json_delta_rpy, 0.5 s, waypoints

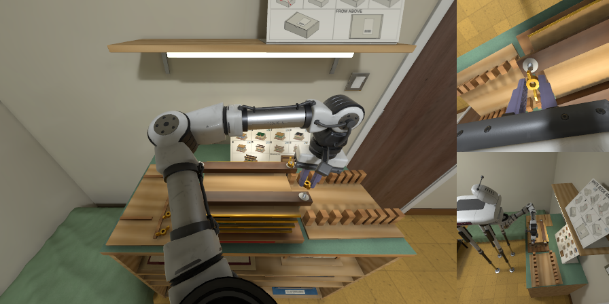R 572 -238 238, 0 0 -100, 21 98 0, 20. Base. Head 0 39. Camera 256 0 613, 78 0 -63, 0 -100 0

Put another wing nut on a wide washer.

{"arm": {"position": {"x": -10.5, "y": 1.9, "z": -6.4}, "grip": 0.00}, "base": {"forward": 0.1, "left": 0.0, "turn_left": 0.0}}
